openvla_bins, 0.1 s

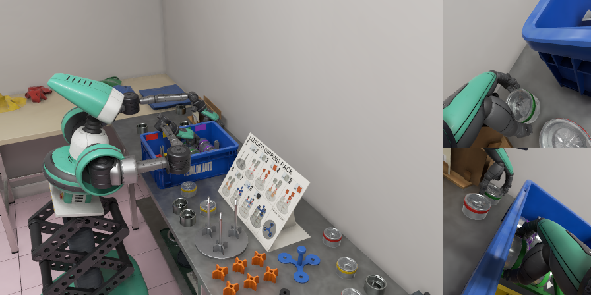R -167 -6 2071, 10 77 63, 90 -35 28, 60, tips 14 7 124, 24 82 125, 6 82 125, -10 43 56, -22 41 51. L -52 -86 2253, -2 87 49, -100 -5 5, 74, tips 15 -3 125, 24 -92 126, 6 -91 125, -10 -41 66, -21 -40 59. Base. Camera 1059, 1 -87 -49

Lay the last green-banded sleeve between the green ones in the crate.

128 128 128 128 128 128 121 126 113 131 129 135 130 128 135 130 128 128 128 128 128 128 128 128 128 128 128 128 181 128 126 128 128 130 128 128 130 128 128 128 128 128 128 128 128 128 128
